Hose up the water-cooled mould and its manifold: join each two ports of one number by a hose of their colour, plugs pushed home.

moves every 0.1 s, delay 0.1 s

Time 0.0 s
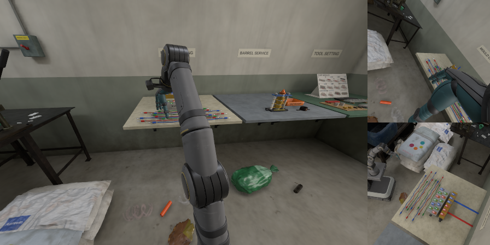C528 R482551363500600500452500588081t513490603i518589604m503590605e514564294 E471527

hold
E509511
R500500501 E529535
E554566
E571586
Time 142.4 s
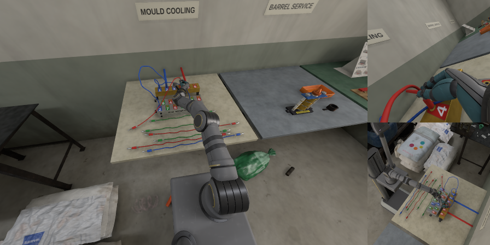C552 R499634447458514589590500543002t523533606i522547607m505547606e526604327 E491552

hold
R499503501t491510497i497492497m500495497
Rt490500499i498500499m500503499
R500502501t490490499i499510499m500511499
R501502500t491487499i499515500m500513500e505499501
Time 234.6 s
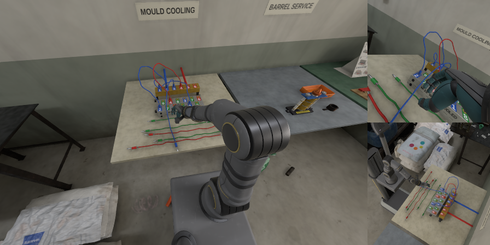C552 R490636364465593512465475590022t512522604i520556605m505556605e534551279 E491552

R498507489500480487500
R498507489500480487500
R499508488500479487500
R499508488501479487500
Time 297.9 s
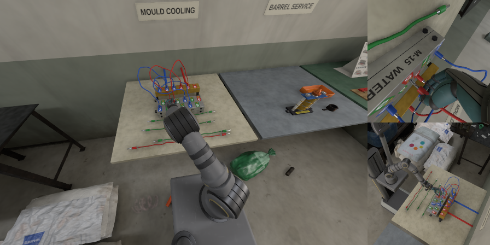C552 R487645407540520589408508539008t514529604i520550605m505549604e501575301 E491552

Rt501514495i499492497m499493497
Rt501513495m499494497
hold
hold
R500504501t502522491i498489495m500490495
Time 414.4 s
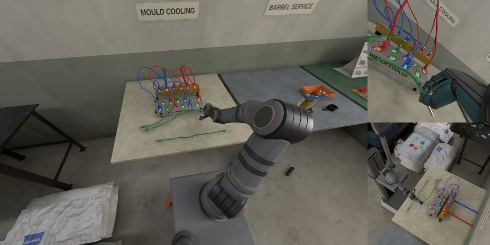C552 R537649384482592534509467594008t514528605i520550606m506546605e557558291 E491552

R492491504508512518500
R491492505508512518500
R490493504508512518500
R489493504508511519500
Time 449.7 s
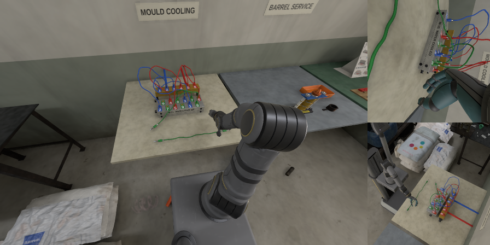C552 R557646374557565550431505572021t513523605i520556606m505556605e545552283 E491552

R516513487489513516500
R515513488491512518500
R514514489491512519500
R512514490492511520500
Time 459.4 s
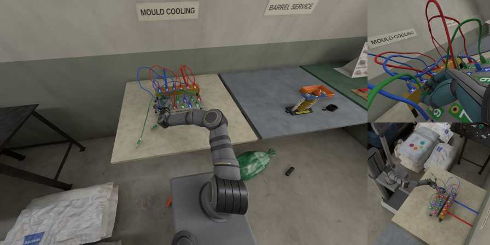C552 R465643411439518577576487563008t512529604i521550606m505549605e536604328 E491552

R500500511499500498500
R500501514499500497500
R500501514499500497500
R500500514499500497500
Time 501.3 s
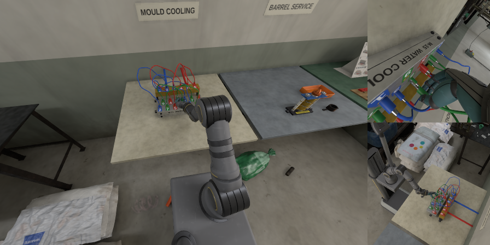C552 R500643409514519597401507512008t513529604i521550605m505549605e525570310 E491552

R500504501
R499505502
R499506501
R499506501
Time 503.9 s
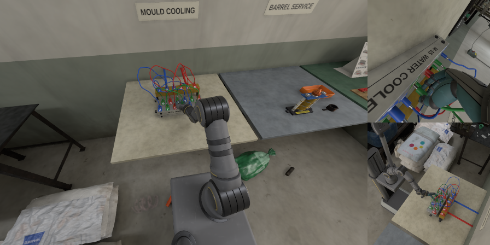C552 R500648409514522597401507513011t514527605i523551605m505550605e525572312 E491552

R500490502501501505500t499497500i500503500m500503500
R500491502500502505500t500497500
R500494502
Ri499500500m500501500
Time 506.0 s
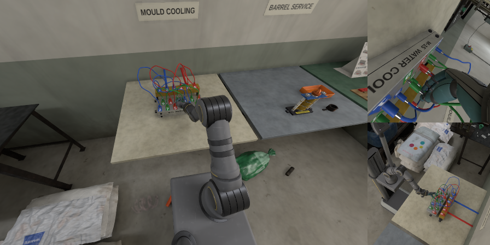C552 R500644409515522596401501515004t513532606i520549605m505547607e526571311 E491552

Rt503528486i497486495m498481490
Rt503525488i498490496m498483491
Rt502520492i499493498m498486494
R500502502t501515494i499496498m499489495
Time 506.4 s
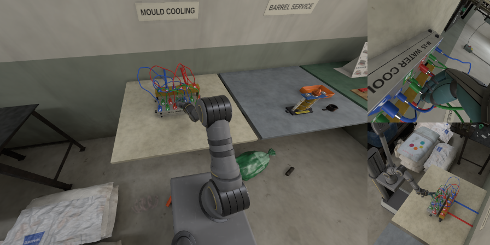C552 R500644409514522596401501515001t513531605i520546605m506545607e526571311 E491552

R500505502t500511497i500498500m498491497
R500512501t500512496i499498499
R500518501t500514496i499497499m497491496
R501523501t501515495
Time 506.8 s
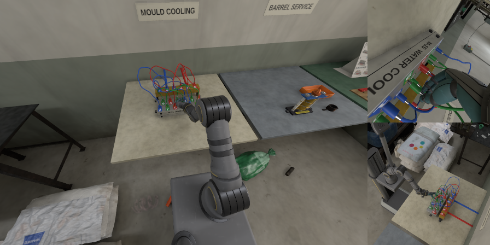C552 R500645410514521597401500515002t512530606i520546605m505543607e526571312 E491552

R501526501t502516495i500496499m500491495
R502523501t502517494i500496499
Rt502518494m499490495
Rt502519493i499496498
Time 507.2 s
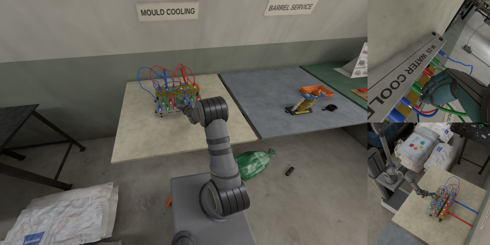C552 R500649410514520597401500514002t512529606i519545605m507543607e525574315 E491552

Rt502520493i499495498m498490495
Rt502521492m499489494
Rt503522492
R503513502t503523491i499494498m499488494
R503508502t504524490i499493497
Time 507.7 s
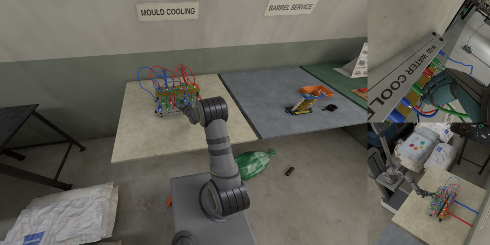C552 R500649410514520597401500514001t511530606i519545604m503542606e525575315 E491552

R503504502t504525490m501488493
R502500502t504526489i499492497m500487493
R502497502t504527488m499486492
R502497502499500500500t503528488i499491496
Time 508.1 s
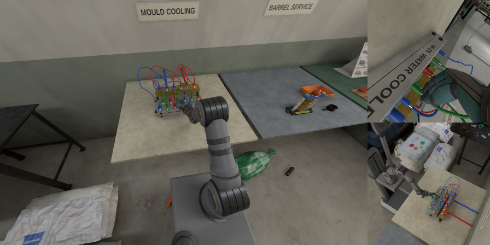C552 R500648409514521597401500514001t512530606i519545605m506543607e525574314 E491552

R502497502t502523491i499494497m498488493
Rt502517494i500497499m499490495
Rt501512497i500499500m500492497
hold
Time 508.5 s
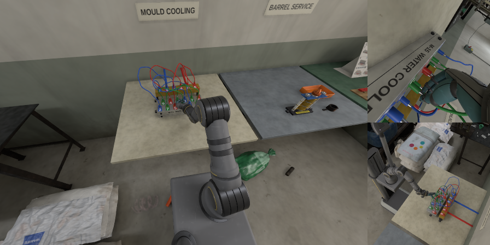C552 R500647409514522596401500514002t512530606i519545604m505544607e526573313 E491552

Rm498492496
Rt500513496i499497499m498491496
Rt500512496
R501500502t500506497i500501500m499497497
R500500501t499497498i500507500m499507498
Rt499493499i501510500m499512498
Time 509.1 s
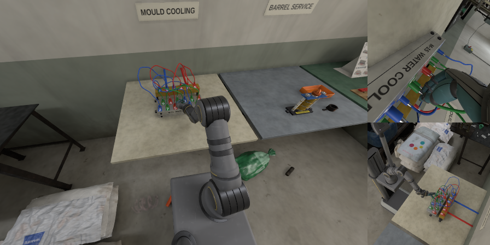C552 R500647409514522597401500514003t514530606i520546605m507544607e526573313 E491552

R500499496t499491499i500509500m499511498
R502496483t499493500
R507491470500500501500t500497500i500502500m499503500
R516485458498500503500
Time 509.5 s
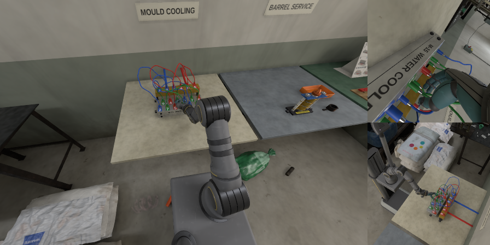C552 R500646407514522597401500515020t513523604i520556605m506556605e526571311 E491552

R523481455496501506500
R525480462492502511500m500499500
R522480473490503515500
R519481482488504518500
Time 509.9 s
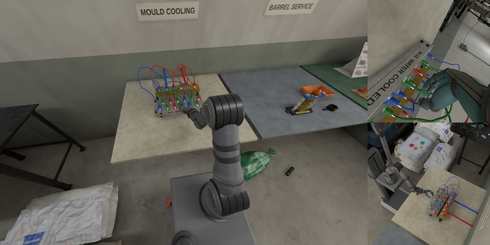C552 R507641393514526595401495515022t513522605i520556605m505557605e530562302 E491552

R516482487488504519500
R516483489487505519500
R516483490487505519500
R516483489487505518500
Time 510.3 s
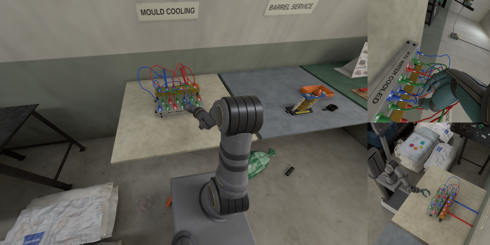C552 R513635387510542590405476522021t513522605i520556605m505556605e534556293 E491552

R516484489487506518500
R517486489487506517500
R518488488487507517500
R518492488486507517500
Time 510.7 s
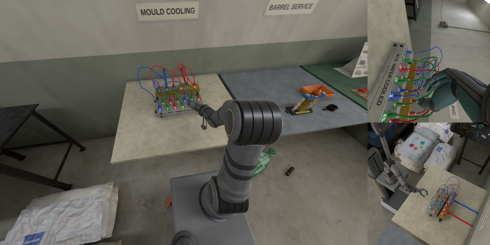C552 R519630382505557582414461533021t513522605i520556605m505556605e537552285 E491552

R517495488486508517500
R517498488485509516500
R517501488485509515500
R517505488485509514500
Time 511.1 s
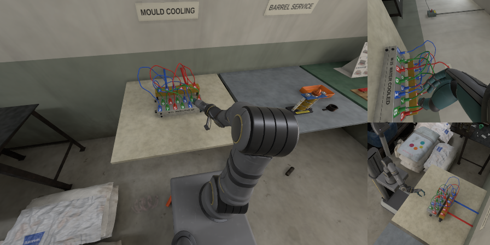C552 R524628377499570571427451548021t513522605i520556605m505556605e539551279 E491552

R515507489485509514500
R514510490484509514500
R513511491484510514500
R513513491484510514500
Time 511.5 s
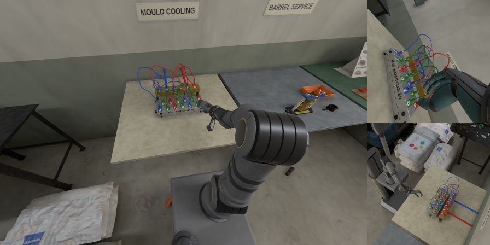C552 R530630373493582557441450564021t513522605i520556605m505556605e539550276 E491552

R511514492485509513500
R509513493486508511500
R507511495489506508500
R504507497493504505500
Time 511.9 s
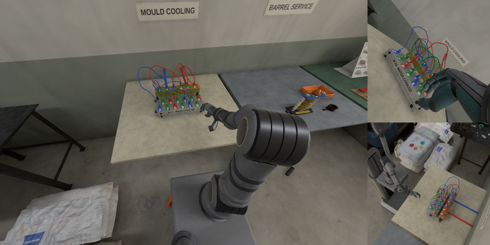C552 R534635369485589543457455578021t513522605i520556605m505556605e540550276 E491552

hold
hold
R500500501
hold
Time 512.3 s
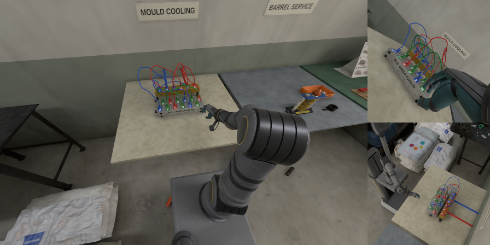C552 R535636368482591538462458582021t513522605i520556605m505556605e540550276 E491552

hold
hold
hold
hold
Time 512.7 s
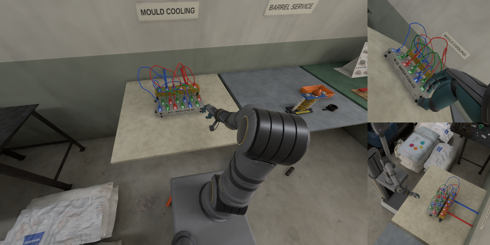C552 R535636368483591538462458582021t513522605i520556605m505556605e540550276 E491552

hold
hold
hold
hold
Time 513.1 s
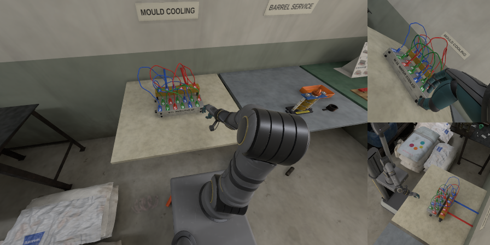C552 R535636368483591538462458582021t513522605i520556605m505556605e540550276 E491552

done
